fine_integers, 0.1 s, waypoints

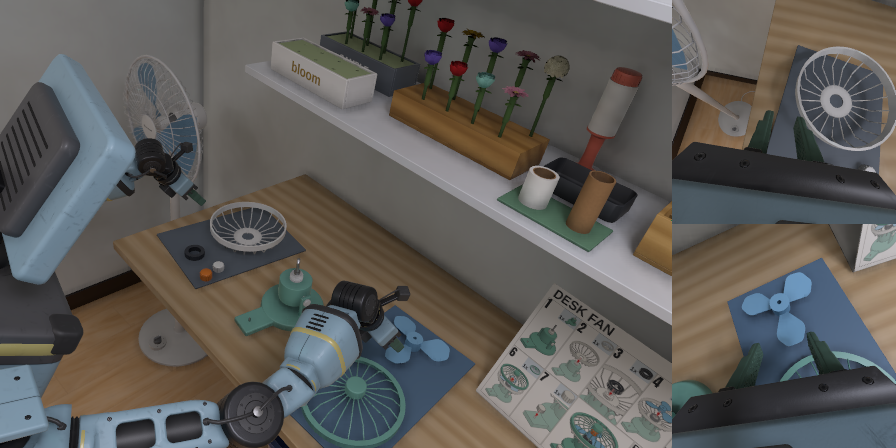R 805 -215 93, 62 0 -79, -1 -100 -1, 62. L 637 439 101, 62 8 -78, 12 -99 0, 30. Base. Camera 131 -749 967, 53 62 -58, 81 -57 14
80467,-21453,9263,-29658,111,-10271,6242,63723,43876,10128,-29232,-1753,-10185,2978,0,0,0

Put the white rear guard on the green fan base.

81537,-21430,8679,-29687,256,-10459,6242,63729,43733,10137,-29282,-1684,-10237,2882,-3,-1,-1
